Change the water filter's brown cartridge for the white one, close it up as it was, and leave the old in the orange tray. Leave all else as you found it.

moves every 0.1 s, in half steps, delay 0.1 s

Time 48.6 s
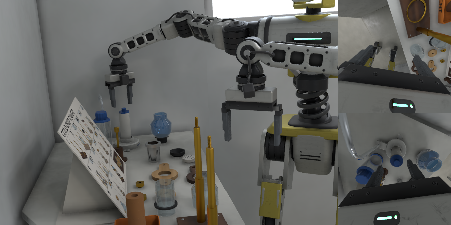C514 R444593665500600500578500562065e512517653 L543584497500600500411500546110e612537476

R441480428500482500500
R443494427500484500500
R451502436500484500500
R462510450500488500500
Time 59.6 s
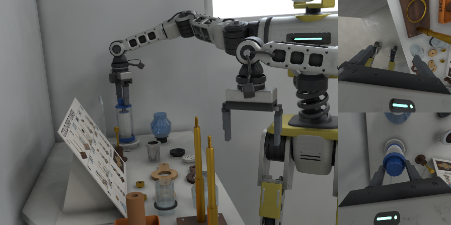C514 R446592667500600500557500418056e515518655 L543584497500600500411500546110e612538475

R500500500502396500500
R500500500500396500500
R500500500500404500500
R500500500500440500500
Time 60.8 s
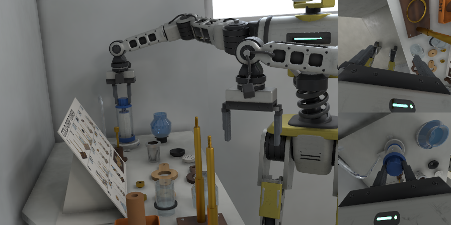C514 R446592667500600500600500498041e515521655 L543584496500600500411500546110e612537475

R500500500500542500490
R500502500500580500500
R500502500500600500500
R500502500500604500500
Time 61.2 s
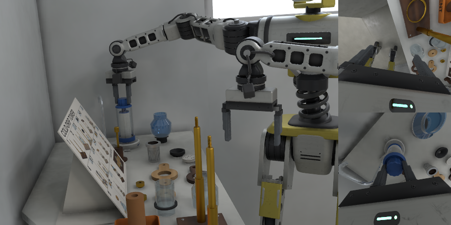C514 R446592667500600500592500460041e515520655 L543584496500600500411500546110e612537475

R500502500500604500500e497484494
R500502500500604500500
R500502500500604500500
R500502500500604500500
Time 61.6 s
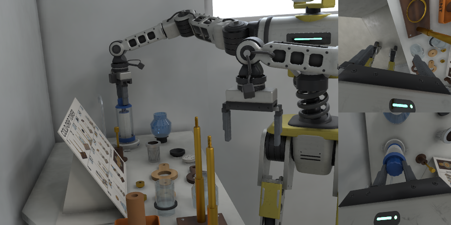C514 R446593667500600500538500408041e514517654 L543584496500600500411500546110e612538475

R500502500500602500500
R500502500500602500500
R500502500500604500500
R500502500500604500500e492482491
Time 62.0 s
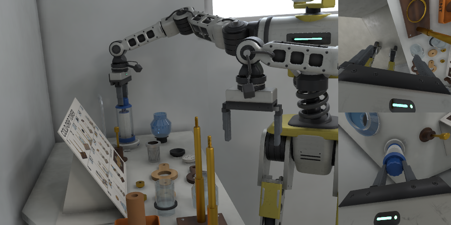C514 R446593667500600500464500407041e513515653 L543584496500600500411500546110e612538475

R500502500500604500500
R500502500500604500500
R502502500500604500500
R502502500500604500500
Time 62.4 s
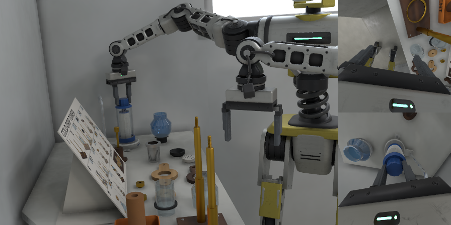C514 R446593667500600500410500457041e511512652 L543584496500600500411500546110e612537476

R500502500500604500500
R500502500500604500500
R500502500500604500500e487482484
R502502500500602500500
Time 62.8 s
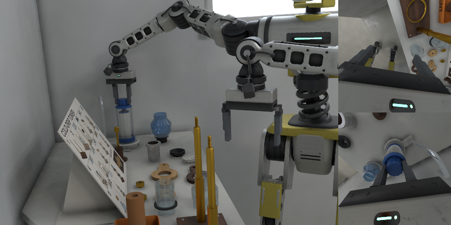C514 R446593667500600500405500532041e510509649 L543584496500600500411500546110e612537475

R502502500500602500500
R502502500500596500500
R502502500500562500500
R500502500500524500500
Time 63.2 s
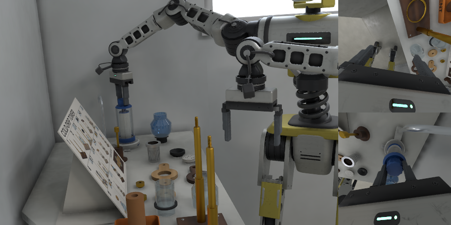C514 R446593667500600500448500586041e507506646 L543584496500600500411500546110e612537475

hold
hold
R502502500500498500515
hold
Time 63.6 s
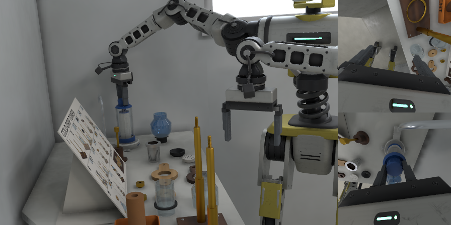C514 R446593667500600500453500588041e507505646 L543584496500600500411500546110e612537475

hold
hold
R498498500500492500500
R498500500500454500500
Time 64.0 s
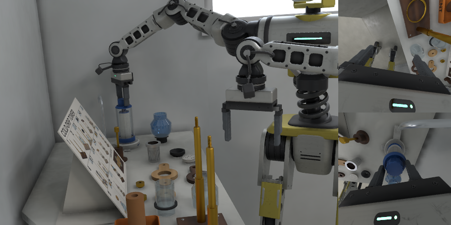C514 R446593667500600500452500588056e507505646 L543584496500600500411500546110e612537475

R500500500500414500500
R500500500500394500500
R500500500500390500500
R500500500500390500500
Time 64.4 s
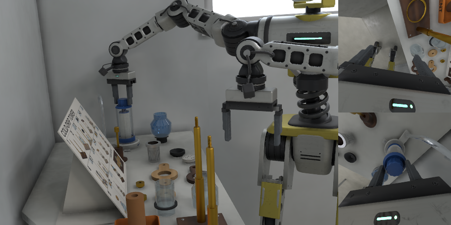C514 R446593667500600500410500543056e509508648 L543584497500600500411500546110e612537475

R500500500500390500500e508512509
R500500500500388500500
R500500500500388500500
R500500500500390500500
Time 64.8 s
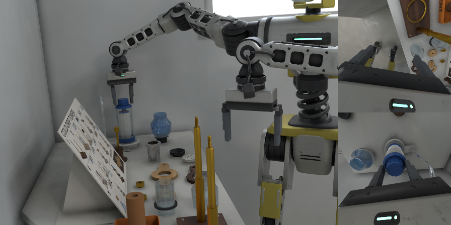C514 R446593667500600500407500464056e511511651 L543584496500600500411500546110e612538475

R500500500500390500500
R500500500500390500500
R500500500500390500500
R500500500500388500500
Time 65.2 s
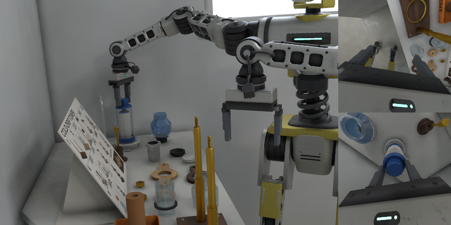C514 R446593667500600500462500408056e513514653 L543584496500600500411500546110e612538475

R500500500500388500500
R500500500500390500500e505508503
R500500500502390500500
R500500500502388500500
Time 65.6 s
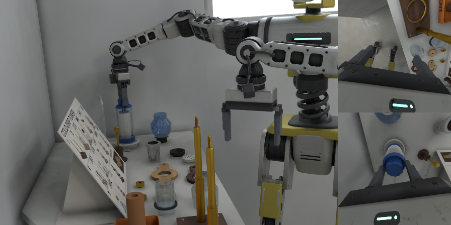C514 R446593667500600500541500409056e514518654 L543584497500600500411500546110e612537475

R500500500500396500500
R500500500500434500500
hold
hold
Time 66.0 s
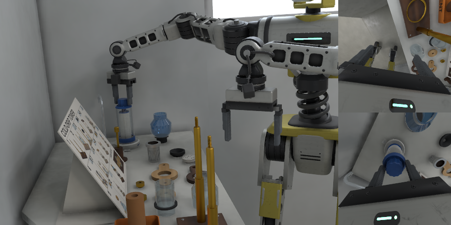C514 R446593667500600500585500448056e515520655 L543584497500600500411500546110e612538475

hold
R500500500500500500460
R500500500500500500460
R500500500500500500460
R502500500500500500490
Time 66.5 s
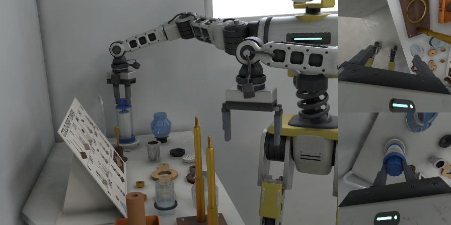C514 R446593667500600500585501448041e515520655 L543584497500600500411500546110e612538475

R502500500500524500490
R500500500500564500490
R500500500500594500500
R502500500500604500500
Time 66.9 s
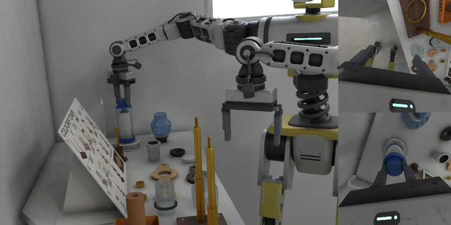C514 R446593667500600500573501431041e515519655 L543584497500600500411500546110e612537475

R502500500498604500500
R502500500498604500500e493482493
R502500500498604500500
R502500500500604500500
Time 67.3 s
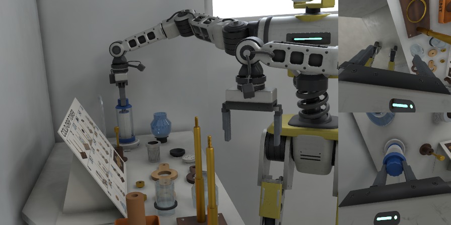C514 R446593667500600500505500400041e514516654 L543584497500600500411500546110e612538475

R502500500500604500500
R502500500500604500500
R502500500500604500500
R502500500500604500500
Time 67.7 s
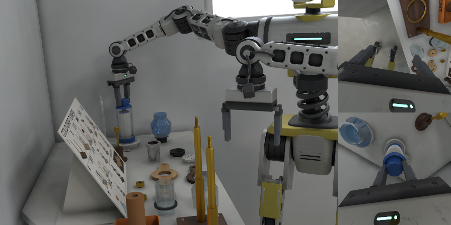C514 R446593667500600500435500424041e512513652 L543584497500600500411500546110e612538475

R502500500500604500500
R502500500500604500500
R502500500500604500500
R502500500500604500500e489480486
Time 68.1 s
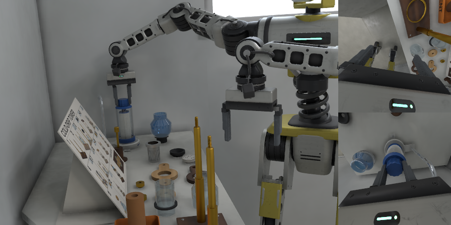C514 R446593667500600500400500490041e511511651 L543584497500600500411500546110e612538475

R500500500500606500500
R500500500500606500500
R500500500500582500500
R502500500500542500500
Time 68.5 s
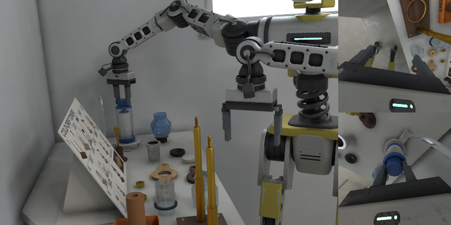C514 R446593667500600500421500562041e508507648 L543584496500600500411500546110e612537475

hold
hold
R502500500500506500525
hold
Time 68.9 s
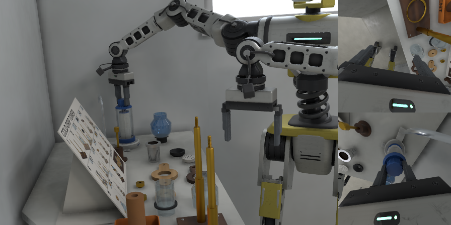C514 R446594667500600500432500574041e508507647 L543584497500600500411500546110e612537475

hold
hold
R498496500
R500478500
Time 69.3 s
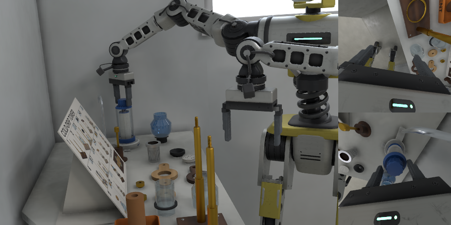C514 R446594667500600500434500575066e508507647 L543584497500600500411500546110e612537475

R500458500
R506442497
R514436489
R534436475
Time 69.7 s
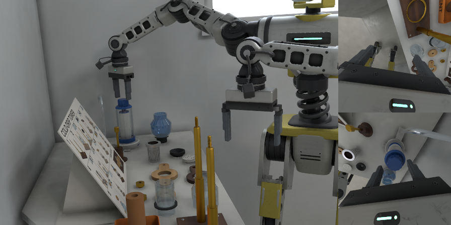C514 R446586667500600500434500575066e510502647 L543584497500600500411500546110e612537475

R552442462
R559452456
R557462458e553442488
R545474467
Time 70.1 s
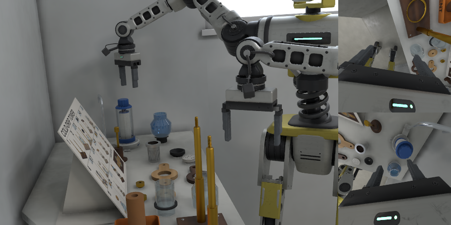C514 R456573660500600500434499575066e521490646 L543584496500600500411500546110e612537476

R532484474498498498500e514456469
R523488481e480438430
R515492491500500500500e475450434
hold
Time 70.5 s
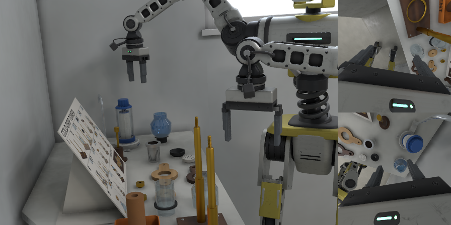C514 R464569654500600499434501575066e524478638 L543584497500600500411500546110e612538476

R500500502
hold
hold
hold
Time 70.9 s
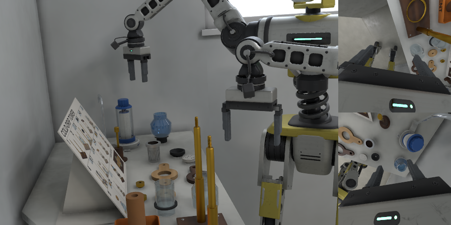C514 R464568654500600500434500575066e523476634 L543584497500600500411500546110e612538476

hold
hold
hold
hold
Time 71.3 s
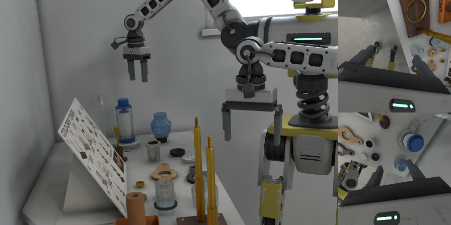C514 R464568654500600500434500575066e523476635 L543584497500600500411500546110e612538475

hold
hold
hold
hold
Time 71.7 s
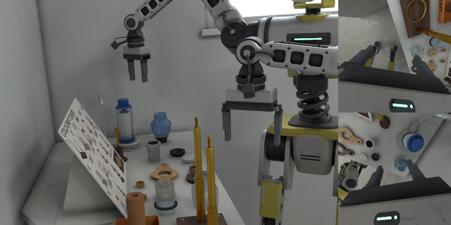C514 R464568654500600500434500575066e523476635 L543584496500600500411500546110e612538475

done
